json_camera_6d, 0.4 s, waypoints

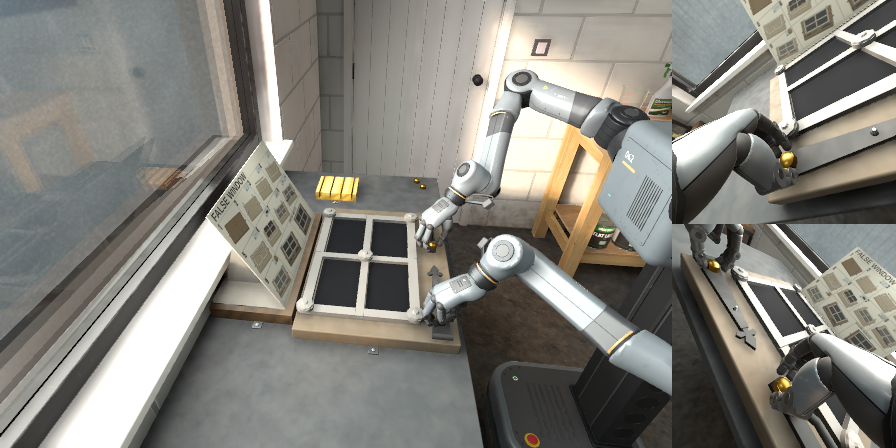R 284 58 1127, 1 82 57, -93 22 -30, 27, tips 17 25 123, 25 68 124, 6 69 124, -13 42 60. L 246 217 897, 0 82 57, 99 -7 11, 26, tips 17 -25 123, 25 -68 125, 6 -67 124, -14 -42 57. Base. Camera 718, -1 -82 -57
{"right": {"position": [0.284, 0.058, 1.127], "rotation": [0.370, 0.523, -0.768, -0.929, 0.219, -0.299], "gripper": 0.027, "thumb": [0.017, 0.025, 0.123], "index": [0.025, 0.068, 0.124], "middle": [0.006, 0.069, 0.124], "ring": [-0.013, 0.042, 0.060]}, "left": {"position": [0.246, 0.217, 0.897], "rotation": [-0.126, -0.569, 0.812, 0.992, -0.069, 0.106], "gripper": 0.026, "thumb": [0.017, -0.025, 0.123], "index": [0.025, -0.068, 0.125], "middle": [0.006, -0.067, 0.124], "ring": [-0.014, -0.042, 0.057]}, "base": [0.000, 0.000, 0.000]}

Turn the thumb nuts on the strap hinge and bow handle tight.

{"right": {"position": [0.286, 0.059, 1.126], "rotation": [0.800, 0.325, -0.505, -0.600, 0.449, -0.662], "gripper": 0.027, "thumb": [0.017, 0.024, 0.123], "index": [0.025, 0.068, 0.124], "middle": [0.006, 0.069, 0.125], "ring": [-0.013, 0.041, 0.065]}, "left": {"position": [0.246, 0.217, 0.897], "rotation": [-0.614, -0.446, 0.652, 0.789, -0.340, 0.511], "gripper": 0.028, "thumb": [0.017, -0.025, 0.123], "index": [0.025, -0.069, 0.125], "middle": [0.006, -0.069, 0.125], "ring": [-0.013, -0.040, 0.065]}, "base": [0.000, 0.000, 0.000]}
